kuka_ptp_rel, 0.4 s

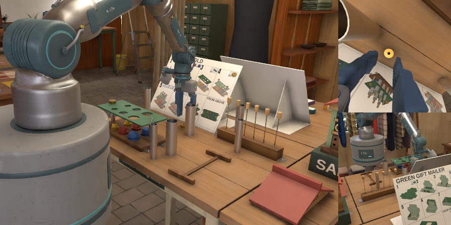R joints -40 64 72 0 45 1, 544 435 59, -1 0 -100, -63 78 0, 42. Torso joints 283. Base. Camera 60 -791 522, 31 89 -33, 95 -32 3

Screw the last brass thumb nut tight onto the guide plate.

PTP_REL {A1 0.08, A2 1.24, A3 -0.79, A4 -0.14, A5 -0.51, A6 -0.61}
